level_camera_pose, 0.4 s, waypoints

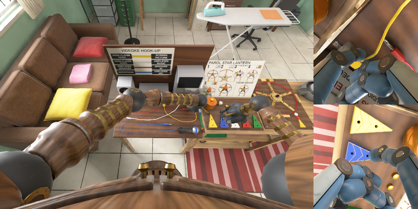R 466 846 373, -10 98 16, 51 -9 86, 0, tips 0 21 147, 20 0 179, 0 -25 104, -20 1 179. L 284 943 541, 9 90 43, 2 43 -90, 0, tips 0 -21 147, 11 -3 181, 0 24 105, -10 -3 180. Base. Head 0 60. Camera 1008, 0 87 49, 100 0 0
R616711343490598516551491586000t500500500i500500500m500500500r500500500 L571736385509590543502543410000t500500500i500500500m500500500r500500500 B500500500 E500500

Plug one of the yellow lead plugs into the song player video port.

Rt500507490m500499508 L568736388t500493491i489499494m500502507r509501495 E501500
